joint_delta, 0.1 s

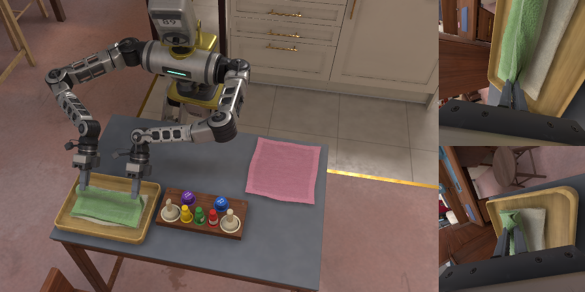R joints 81 49 -87 106 -135 62 -29, 579 -185 69, 70 8 -71, -70 -8 -71, 10. L joints 97 11 -106 93 50 -78 8, 555 6 69, 70 8 -71, -71 -8 -70, 4. Torso joints 306. Base. Camera 1197 575 1300, -59 -23 -77, -32 95 -3

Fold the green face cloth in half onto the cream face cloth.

R485516496529478501520498 L491499494522485488524499 B500500500
